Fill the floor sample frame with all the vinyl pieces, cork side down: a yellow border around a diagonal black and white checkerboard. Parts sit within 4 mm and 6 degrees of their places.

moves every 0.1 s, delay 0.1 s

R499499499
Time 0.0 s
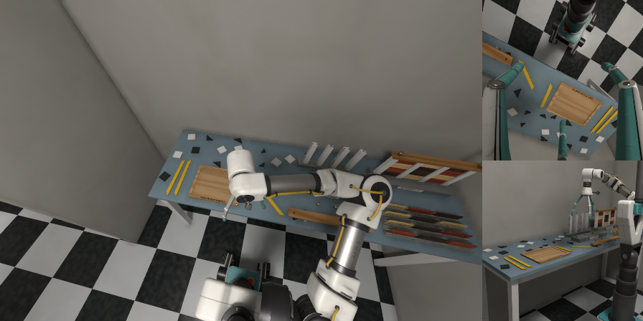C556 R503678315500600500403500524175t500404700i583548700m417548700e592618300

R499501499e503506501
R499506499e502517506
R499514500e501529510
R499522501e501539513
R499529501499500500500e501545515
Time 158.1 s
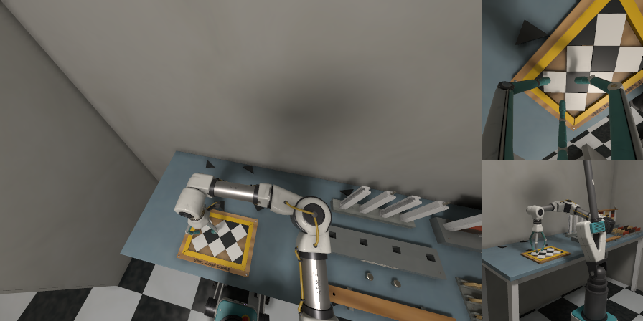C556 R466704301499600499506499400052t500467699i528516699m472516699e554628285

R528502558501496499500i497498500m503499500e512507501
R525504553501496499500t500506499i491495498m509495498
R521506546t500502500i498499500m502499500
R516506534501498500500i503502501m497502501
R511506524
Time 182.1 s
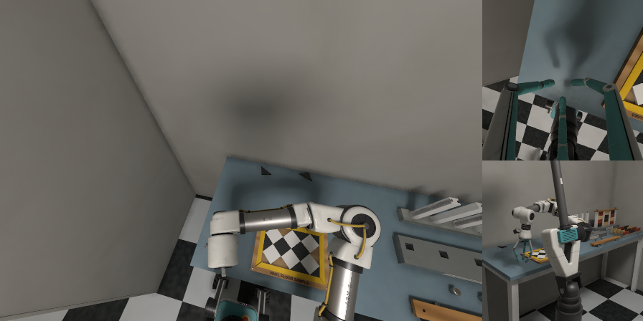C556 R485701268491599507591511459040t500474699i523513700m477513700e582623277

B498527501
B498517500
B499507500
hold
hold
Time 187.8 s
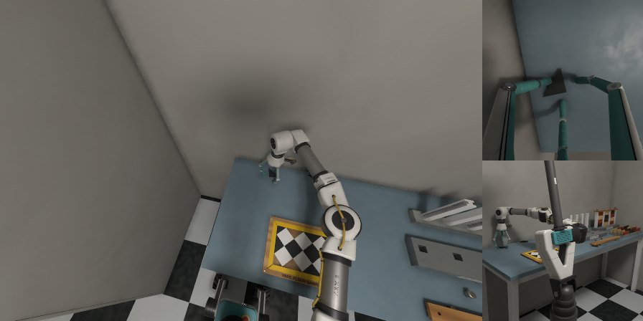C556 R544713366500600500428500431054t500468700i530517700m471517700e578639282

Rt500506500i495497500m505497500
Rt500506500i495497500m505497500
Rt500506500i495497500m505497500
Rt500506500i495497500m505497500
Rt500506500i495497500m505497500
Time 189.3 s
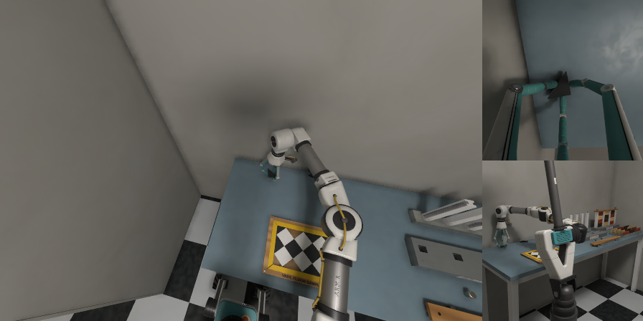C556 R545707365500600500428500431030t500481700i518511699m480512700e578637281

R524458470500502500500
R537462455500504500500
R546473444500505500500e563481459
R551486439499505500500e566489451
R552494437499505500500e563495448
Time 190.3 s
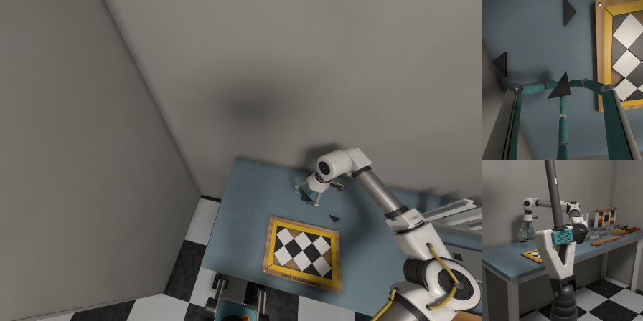C556 R580694324500600502419501441030t500481700i518511699m480512700e619627246

R552499436499506500500
R553498436499506500500
R553499436499506500500
R553498436499505500500
R553499436499505500500
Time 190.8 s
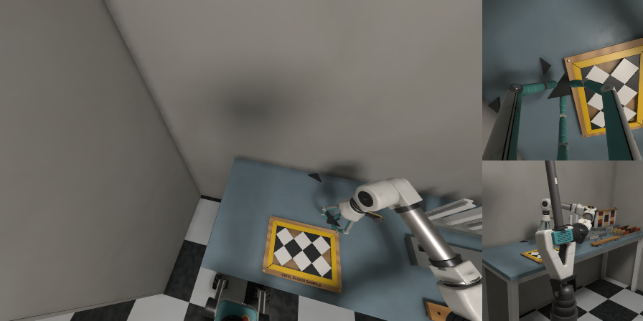C556 R605694294500600502414501448030t500481700i518511699m480512700e636637211

R553498436499506499500
R553498436499506499500
R552498436499506499500
R552499437499506500500
R552499437499505500500
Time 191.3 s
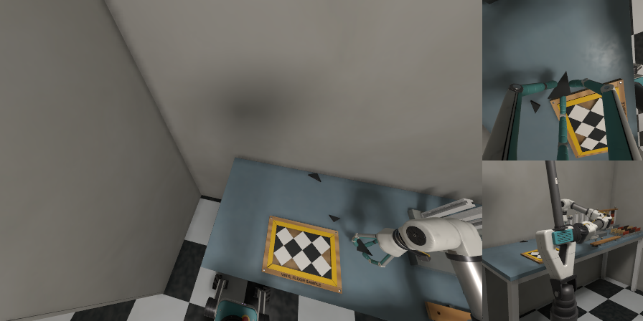C556 R626694270500600501411501455030t500481700i518511699m480512700e639647188

R553499437499505500500e490531449
R551499438499505499500e489528453
R548499441499505499500
R546498443499505499500
R547498442499506500500
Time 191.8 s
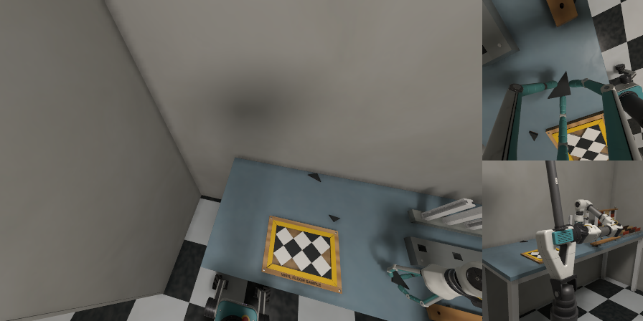C556 R647694244500600501408500462030t500481700i518511699m480512700e635659166

R550499440499506500500e483492458
R552498437499506499500e483484460
R553499436500505499500e482476462
R552504437500505499500e481470465
R550511440500505499500e480464468
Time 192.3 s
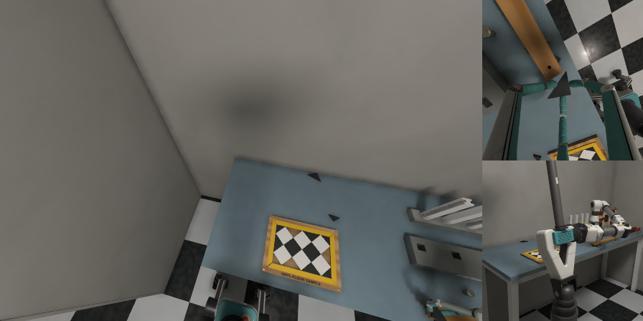C556 R669695219499600501405499470030t500481700i518511699m480512700e628657149

R543520448500505498500e484466477
R535525457499505498500e488478485
R524526470
R515522482500502499500
R507515490
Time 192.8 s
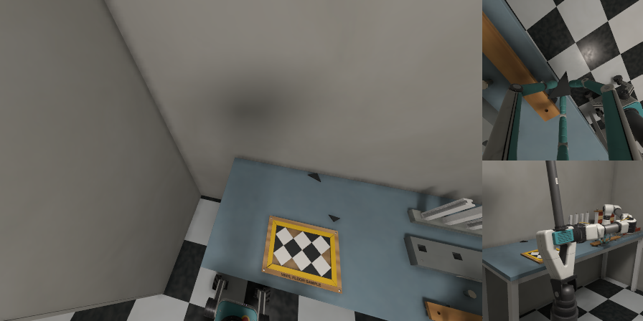C556 R685704200499600500403499476030t500481700i518511699m480512700e621645138

R503507494
R500502498
hold
hold
hold
hold
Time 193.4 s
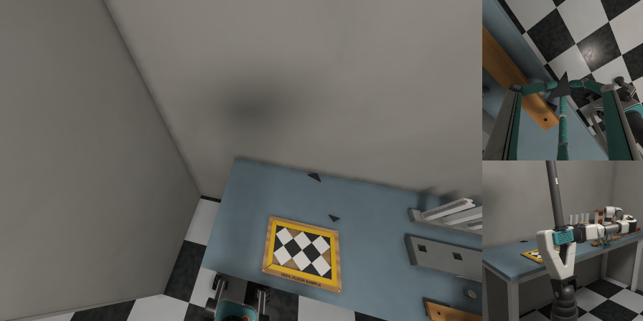C556 R687707198500600500403500476030t500481700i518511699m480512700e620645137

hold
R498498500
hold
hold
R498498499
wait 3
R498504500
R498509500500499500500
R499512500500498500500
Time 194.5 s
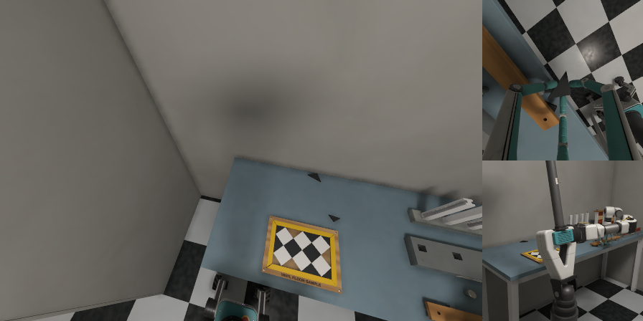C556 R687708198500600500403500476030t500481700i518511699m480512700e620646137

R500511501500497500500
R500507505
R499504510
R498500514
R497499516
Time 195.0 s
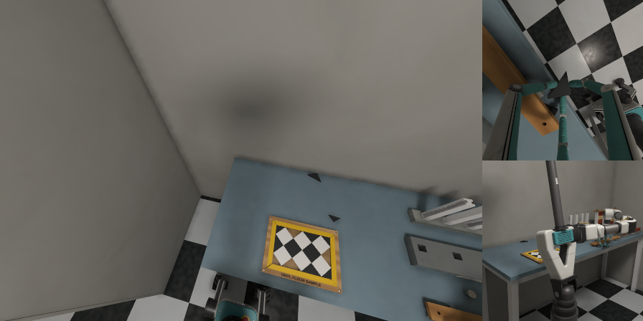C556 R687712201500600500404500473030t500481700i518511699m480512700e621646139

R493498515
R489498512
R485498508500499500500e502504502
R483498505
R482499504500498500500
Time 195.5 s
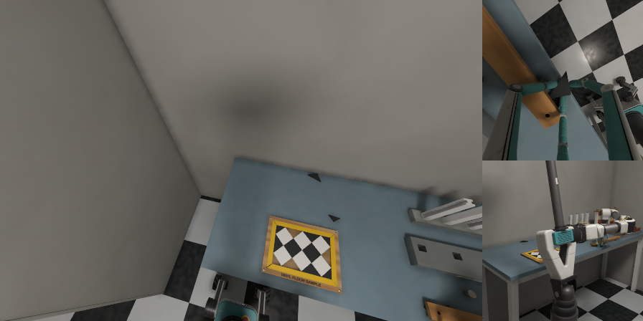C556 R683712206500600500404500473030t500481700i518511699m480512700e622646140

R482499504
R482498504500500500500
R482498504500504500500
R482498504500510500500
R482498504501517500500
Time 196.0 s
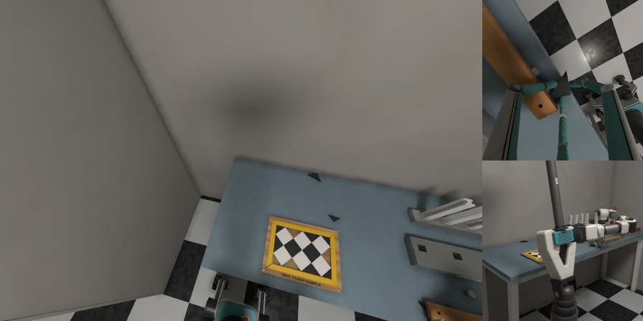C556 R676712208500600500403500476030t500481700i518511699m480512700e620646137

R484498505501521500500e500502499
R486499506500523500500e501503501
R487499507500524501500e503503503
R488499508500524501500
R489498508500524500500
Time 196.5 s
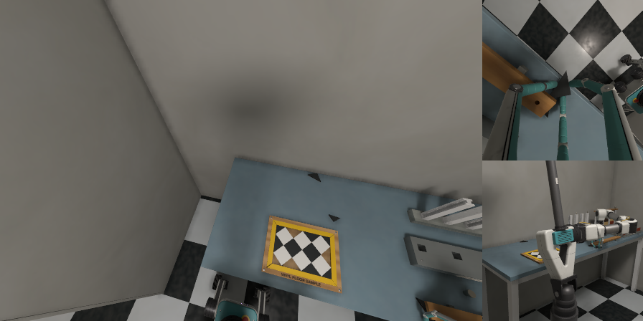C556 R670712211500600500400500509030t500481700i518511699m480512700e619646136

R490498508500524500500
R491498510500524500500
R491498511500524500500e505502507
R491498511500525500500e505503507
R491499512500525500500
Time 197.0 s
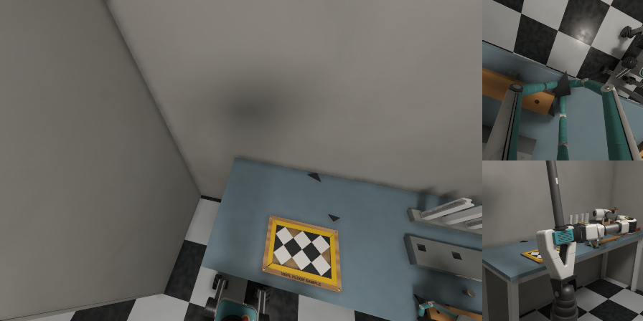C556 R667712215500600500408500540030t500481700i518511699m480512700e620646138

R491499513500524500500
R490499514500524500500
R490498514501523500500
R490498514501523500500
R490498514500520500500e507503510
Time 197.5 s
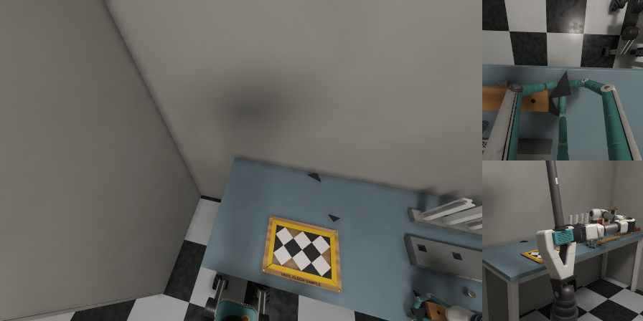C556 R664712221500600500428500569030t500481700i518511699m480512700e622646140

R490498515500517500500
R492499516500509500500
R496499517500503500500
R503499521500504500500
R509498525500509500500
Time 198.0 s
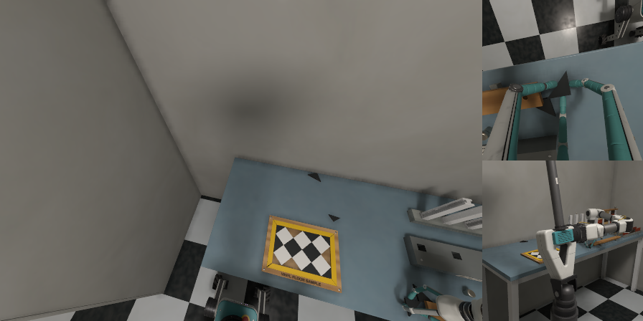C556 R661712228500600500441500581030t500481700i518511699m480512700e625646145

R514498528500515500500
R516498528500519500500
R518499528500521499500
R517499526501522499500
R511498518501516499500
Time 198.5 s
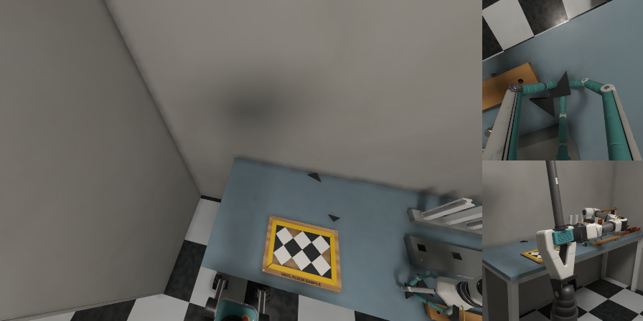C556 R668713240500600500465500594030t500481700i518511699m480512700e632648159

R505497508
hold
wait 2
R498498499
hold
hold
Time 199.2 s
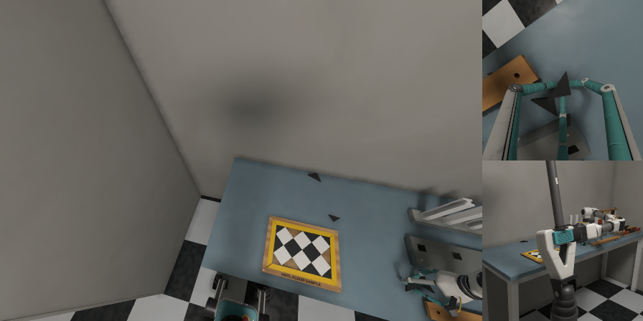C556 R670712243500600500472500596030t500481700i518511699m480512700e633649161

R499490500
R497483500
R490477503500498500500
R479476508499493500500e503505508
R460478517499478499500
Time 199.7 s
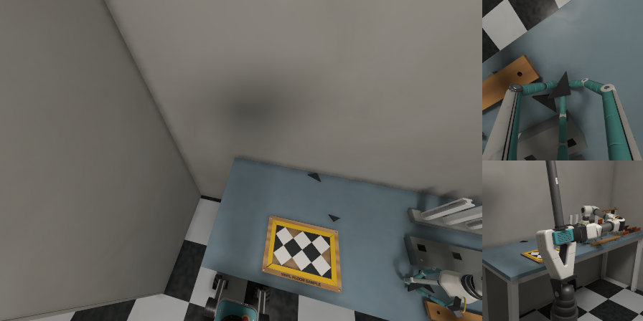C556 R667706244500600500470500595030t500481700i518511699m480512700e633649162

R442483526498462499500
R429489531498450499500
R423494533498445499500
R422498533497444499500
R422498533497444500500
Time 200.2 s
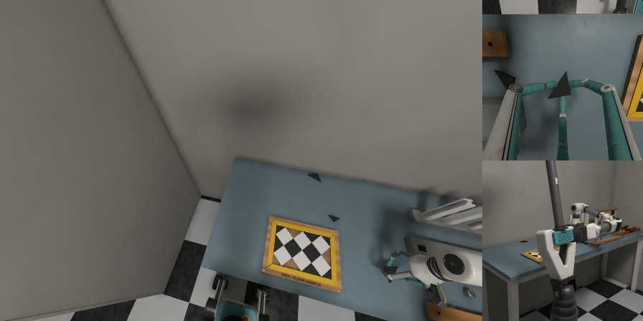C556 R643702255503600499422503562030t500481700i518511699m480512700e635650167

R422499533497444500500
R422498533497444500500
R422499533496444500500e505509563
R423498534496444500500
R423498534495445501500
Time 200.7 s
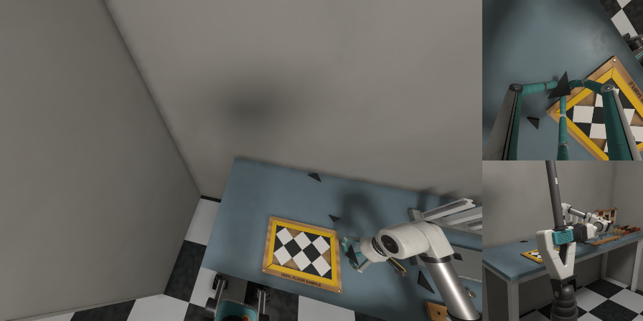C556 R608702270506600497403505476030t500481700i518511699m480512700e639655196

R422499533495445501500e490503578
R422500533495445501500e484491577
R423501532495445501500e480477571
R430503529495450501500e477471563
R440506525496457501500e476479554
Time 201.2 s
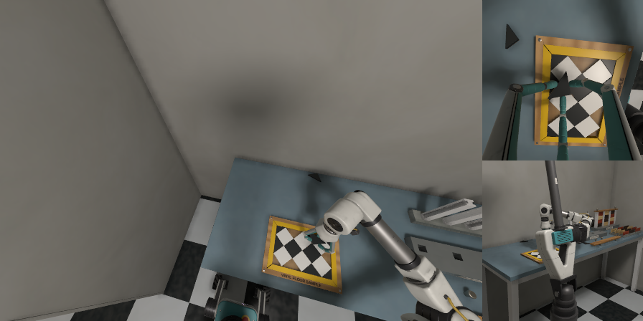C556 R579702283508599495444500417030t500481700i518511699m480512700e635652223

R455508519497467501500e480490540
R468508513498477501500
R481505507499487501500
R490503503
hold
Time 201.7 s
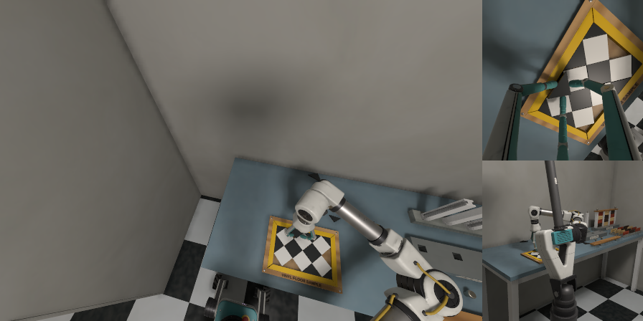C556 R564706290510599494481496402030t500481700i518511699m480512700e627647241

R498499500
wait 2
R499500499
R499502499499500500500e502497497
R499504499e501494497
R499505500e501494497
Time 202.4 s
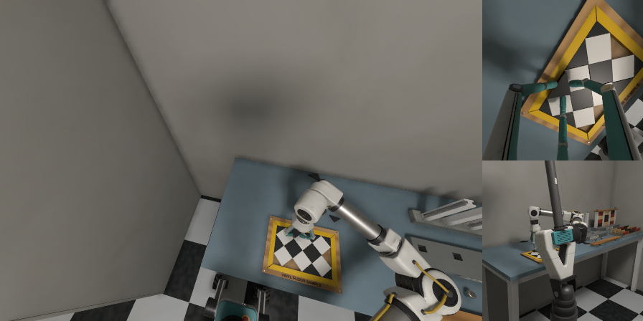C556 R564706290510599494482495402030t500481700i518511699m480512700e626647242

R497503501e501498499
R495502502e499499502
R495500502
Rt500503499i498498499m503496499
R498498500t500501500i499499500m501499500
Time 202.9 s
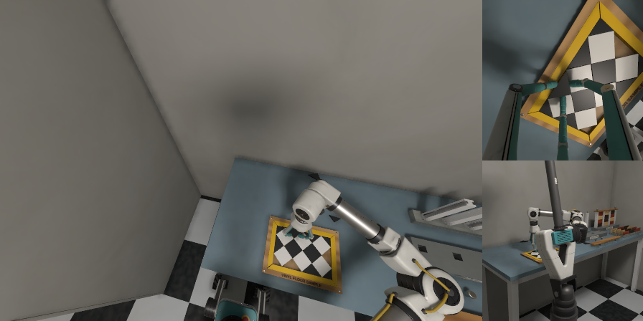C556 R563708291510599493482495402030t500481700i519511699m480512700e626645242

R499497500t500499500i501500500m499500500
Rt500499500i501501500m499501500
Rt500498500i502501500m498501500
Rt500498500i502502500m498501500
Rt500495500i503502500m497501500
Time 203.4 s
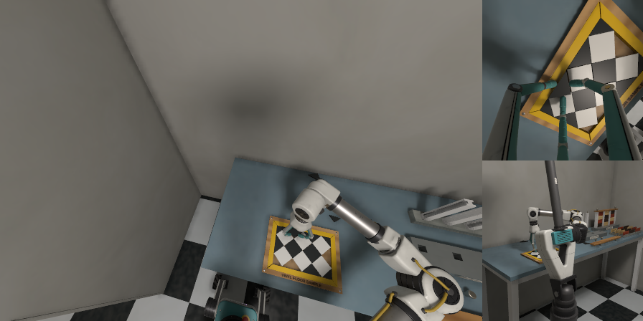C556 R562707291510599493482495402035t500478700i520512699m478513700e626644243

Ri502501500m499500500
hold
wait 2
R499499498
hold
hold
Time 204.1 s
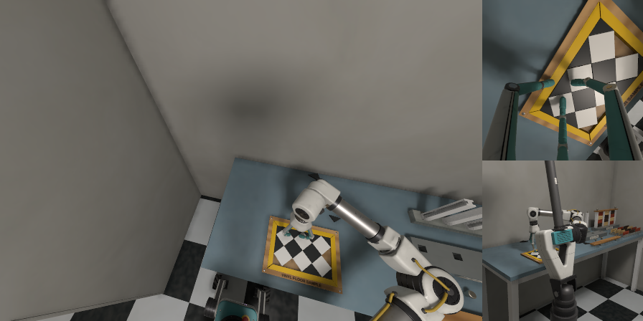C556 R562707291510599493482495402040t500474700i522513699m477514700e626644243

hold
R502495503500502500500t500498500i502501500m498500500
R506491508501505499500t500492500i507504500m494503500
R515488516501509499500t500487500i512506500m489506500
R523489525502513498500t500484500i514508500m486508500
R534491537503519497500t500484500i515508500m485509500
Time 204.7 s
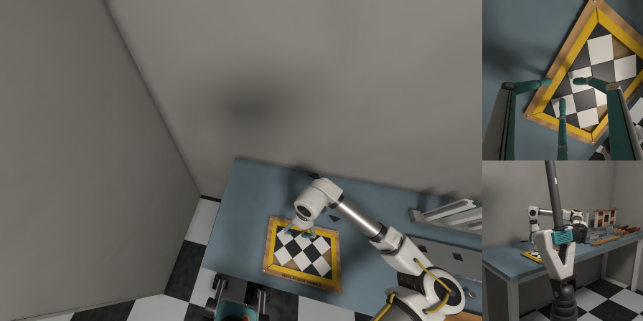C556 R565706293510599493477495403056t500465700i529517700m471517700e626644243

R542494546504524496500t500484500i515509500m485509500
R548496551505526496500t500484500i515509500m485509500
R550498553505527496500t500486500i513507500m488507500
R551498554506527496500e492498512
R550499554506527496500m497502499e490496514
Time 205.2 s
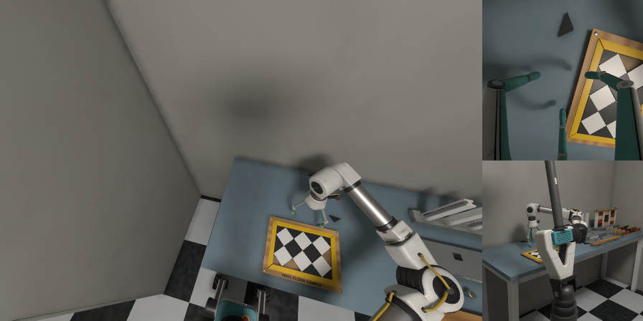C556 R583703312512599494447501415111t500438700i553531700m447531700e625643244

R551498554507527496500
R551498554508527497500
R551499554508527497500
R549501553508527497500
R545502548508524497500
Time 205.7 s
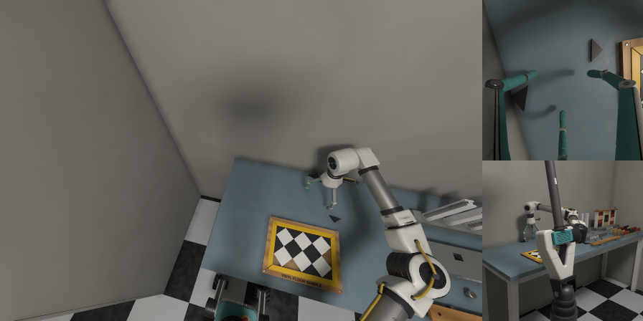C556 R607703338514599497416510447118t500435700i557532700m444533699e617641254

R539503541507521497500
R529503531506516498500
R520503522505511498500
R511502514503506499500
R506501507
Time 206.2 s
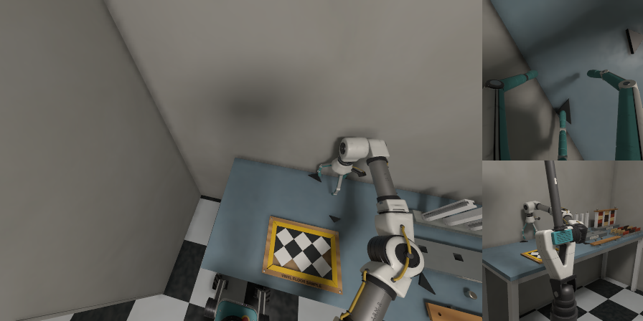C556 R622705353516599501405515472118t500435700i557532700m444533699e609642262

hold
hold
hold
hold
R499504500501501500500
R500509501502501500500
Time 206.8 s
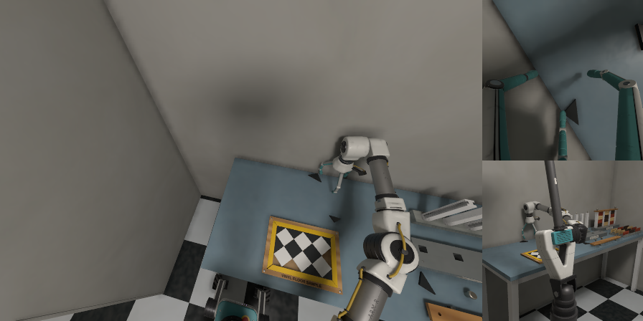C556 R623705354516599502405516473118t500435700i557532700m444533699e608642263

R500513501
R499513500
R498509500
R497505499
R496501497
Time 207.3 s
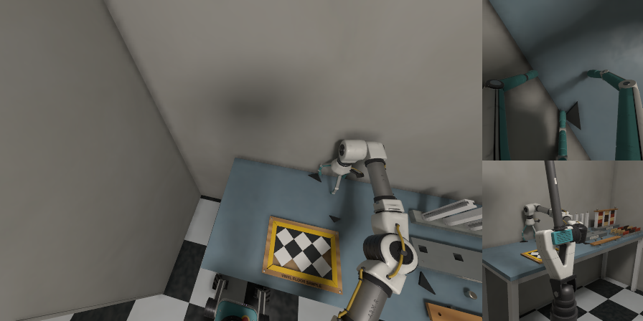C556 R623711355516599503405516474118t500435700i557532700m444533699e609645262

R492499495
R487499493
R482499491
R476499488
R472499486
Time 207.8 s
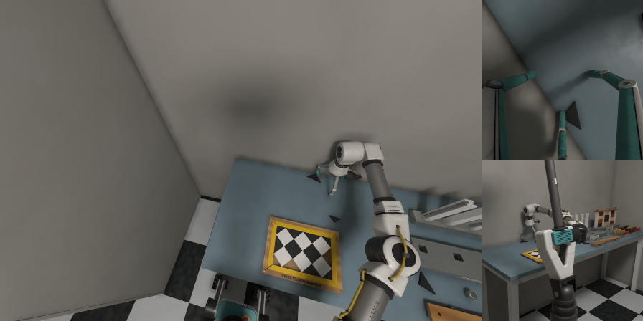C556 R619711353516599504405516474117t500435700i557532700m444532699e612645260

R469499485
R468499485m499502501
R468499485
R469499486
R475499488
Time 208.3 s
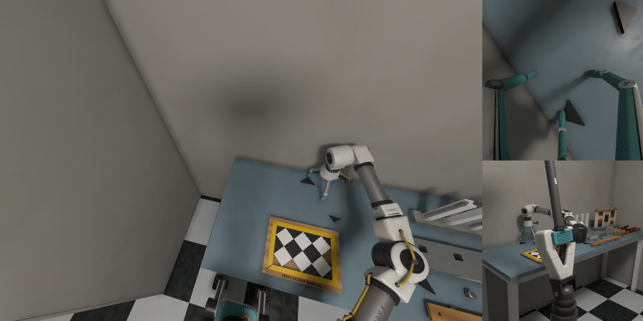C556 R608711348516599504405517474118t500435700i557532700m443532700e614645257

R481499491m501503500
hold
R496498498
hold
R500498500m501502500
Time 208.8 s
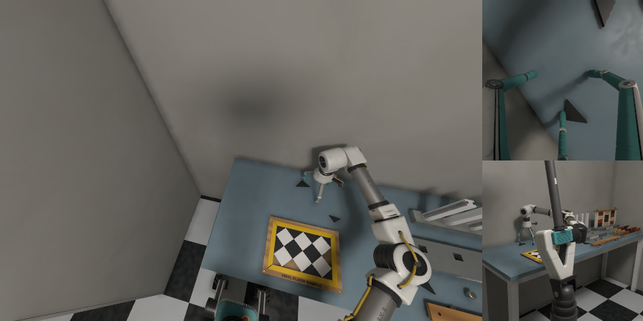C556 R601711345516599504405516475118t500435700i557532700m443533700e615645256

R500499500500500500500m501501499
hold
R499499499m500499500
hold
R499494499m499498501
R499487499m499498500
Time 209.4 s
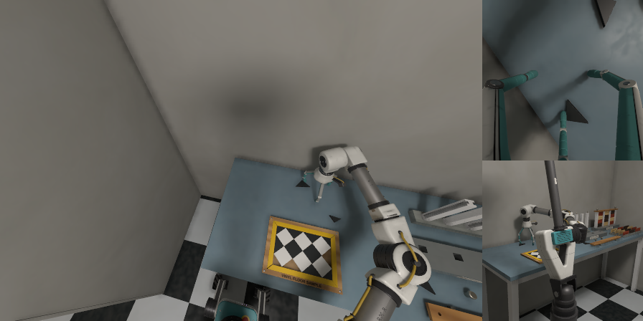C556 R601711345516599503405516474118t500435700i557532700m444534699e615645256

R497481500m500499500
R494481501499498501500
R489484504499496503500t500504500i495498500m504498500
R482487508498493505500t500510500i491495500m509495500
R476491511498491506500t500511500i490495500m510495500
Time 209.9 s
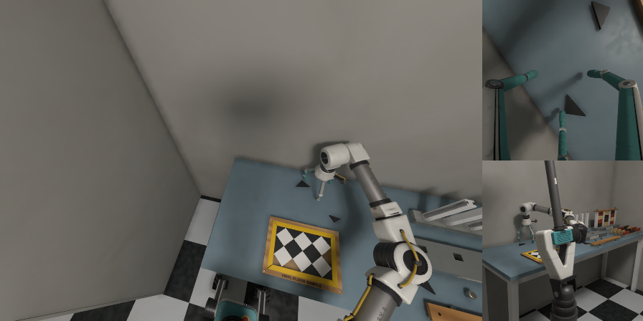C556 R600705346514599503405515473116t500436700i556532700m444532700e614643258

R472496513497490507500t500511500i490494500m510494500
R473501513498491507500t500511500i490494500m510494500
R475505512498491507500t500511500i490494500m510494500
R480506509499493505500t500512500i490494500m510494500
R486507506499494504500t500512500i489494500m511494500
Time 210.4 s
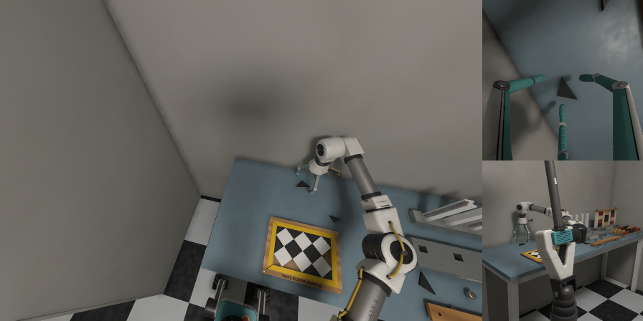C556 R589704351504600501408504460077t500455700i539522700m461522700e608644264

R491505503t500513500i489494500m511494500
R495502501t500503499i497499499m503499499
R497500500t500504499i496497499m504497499
Rt500503500i497498500m504498500
Rt500504500i496498500m504498500
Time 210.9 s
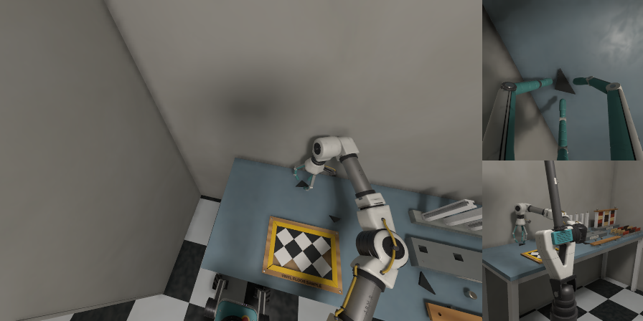C556 R585707353501600500411500455048t500470699i526515699m473515699e605645266

Rt500503500i497499500m503499500
Rt500501500i499499500m501499500
hold
R499499499t500499500i501500500
R498504499500500501500
R498510499
R498513499
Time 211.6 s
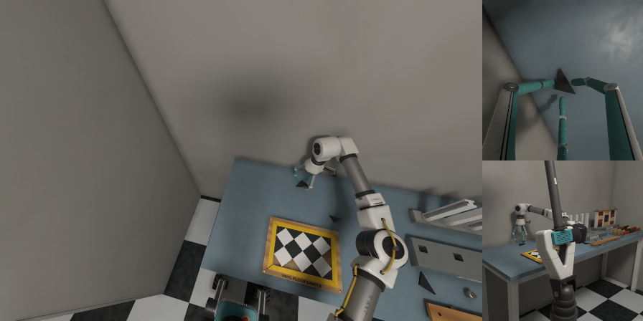C556 R585708353500600500411500455042t500473699i524514699m477513699e606646266

R499513499500499500500
R499508499
R499504499t500502500i498499500m502499500
Rt500505500i496498500m504498500
hold
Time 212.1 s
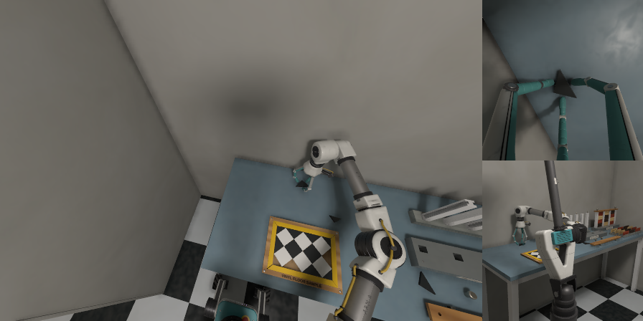C556 R585712353500600500411500454039t500474699i523513699m478513699e606648266

Rt500505500i496498500m504498500
Rt500505500i496498500m504498500
Rt500505500
Rt500502499i497498499m503498499
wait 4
R499491499
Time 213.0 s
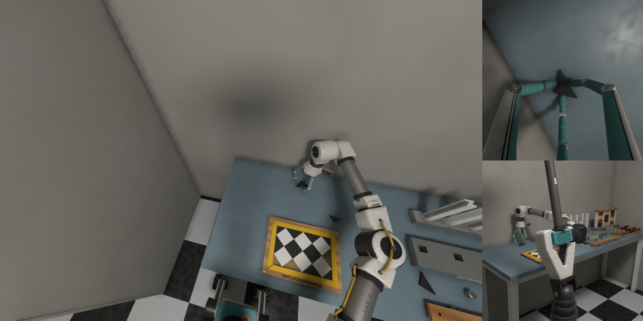C556 R585712353500600500411500454030t500479699i519511699m482511699e606648266

R498483497
R496476491e503488495
R493474481500501499500
R487477462500502499500
R481481444500503498500
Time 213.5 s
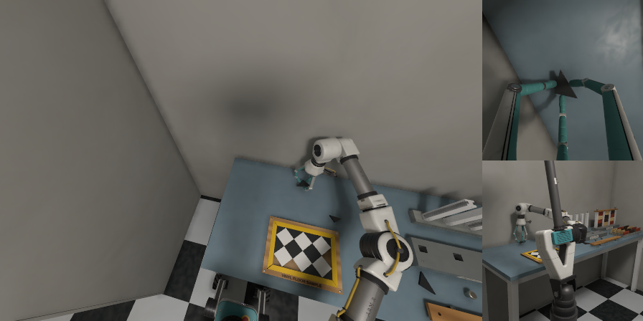C556 R584705349500600500411500455030t500479699i519511699m482511699e607645264

R478488430500504498500
R476493424500504497500
R475497423500505498500
R475498423500505498500
R475499423500505498500
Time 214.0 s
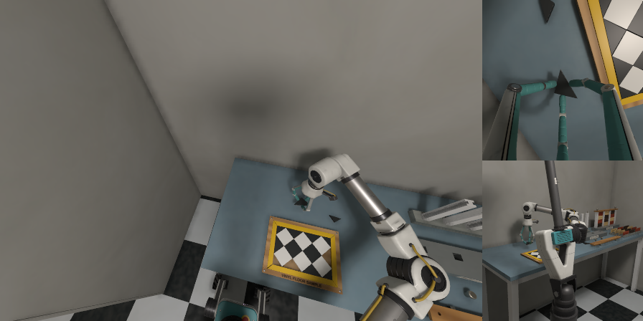C556 R574702318504600502408505461030t500479699i519511699m482511699e623644246

R475499423499504497500e519499469
R475499423499504497500
R474499424499504498500
R475500424500505498500
R475502425500505498500
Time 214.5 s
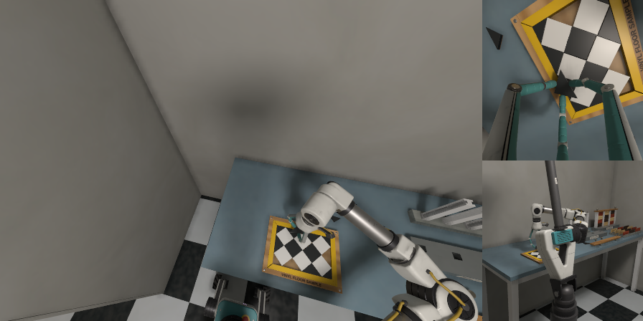C556 R564702286509600503406509467030t500479699i519511699m482511699e630644235

R478504431500504498500e507499485
R480506440499503498500e505497490
R485508455
R489507468499502499500
R493505481
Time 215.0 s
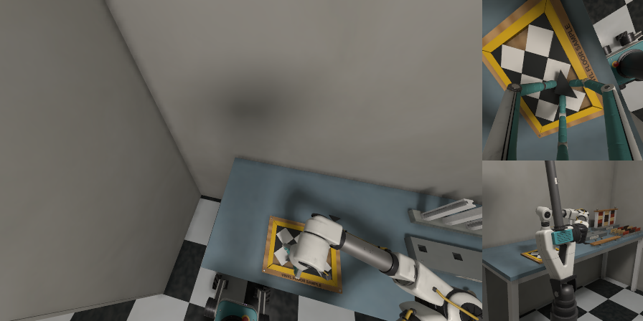C556 R557704264511599503405512471030t500479699i519511699m482511699e631642232

R495503489499501500500
hold
hold
hold
hold
R499500500
